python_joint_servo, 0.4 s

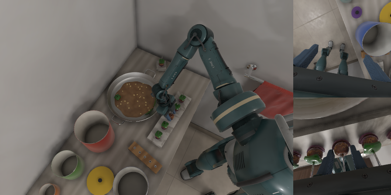R joints 25 107 -73 119 -69 53 -123, 171 -408 59, -23 35 -91, -84 -53 1, 39. L joints 98 9 -82 76 96 -101 69, 480 -11 302, 0 0 -100, 0 -100 0, 110. Torso joints 479. Base. Camera 474 -89 1083, -20 -41 -89, -91 42 1
right.servo_j([0.445, 1.861, -1.271, 2.084, -1.208, 0.927, -2.151])
right.gripper.move(0.039)
left.servo_j([1.713, 0.149, -1.426, 1.331, 1.671, -1.765, 1.203])
left.gripper.move(0.110)
torso.move(0.479)
base.move(0.000, 0.000, 0.000)

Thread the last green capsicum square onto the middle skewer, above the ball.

right.servo_j([0.488, 1.914, -1.214, 2.036, -1.117, 1.041, -2.215])
